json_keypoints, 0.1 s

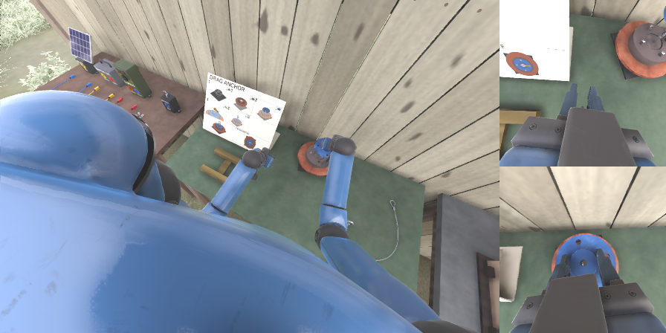R 692 -87 160, 64 8 -77, 13 -99 0, 51. L 515 154 116, 64 -9 -76, -13 -99 0, 23. Base. Camera 88 31 831, 41 22 -88, 47 -88 0
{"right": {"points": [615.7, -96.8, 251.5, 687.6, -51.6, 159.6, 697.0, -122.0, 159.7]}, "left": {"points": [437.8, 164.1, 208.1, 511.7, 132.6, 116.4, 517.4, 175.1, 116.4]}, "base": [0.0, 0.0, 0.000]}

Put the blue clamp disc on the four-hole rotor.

{"right": {"points": [616.3, -83.5, 235.4, 689.1, -43.8, 143.5, 696.1, -104.5, 143.1]}, "left": {"points": [437.1, 163.9, 208.4, 511.1, 132.4, 116.8, 516.7, 174.9, 116.7]}}
